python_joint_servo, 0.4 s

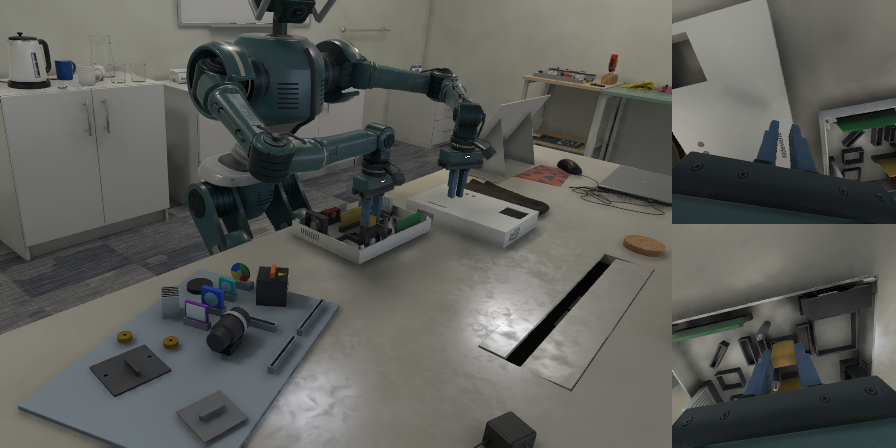R joints 71 19 -85 105 -109 93 85, 384 -15 60, 1 0 -100, -2 -100 0, 29. L joints 85 47 -91 97 85 -86 24, 483 226 104, 1 1 -100, -44 -90 -1, 16. Torso joints 332. Base. Camera 1093 -1048 578, -57 72 -40, 76 64 7
right.servo_j([1.231, 0.333, -1.488, 1.825, -1.899, 1.620, 1.491])
right.gripper.move(0.029)
left.servo_j([1.477, 0.820, -1.585, 1.695, 1.487, -1.496, 0.425])
left.gripper.move(0.016)
torso.move(0.332)
base.move(0.000, 0.000, 0.000)

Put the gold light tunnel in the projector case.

right.servo_j([1.219, 0.329, -1.497, 1.816, -1.914, 1.609, 1.497])
right.gripper.move(0.025)
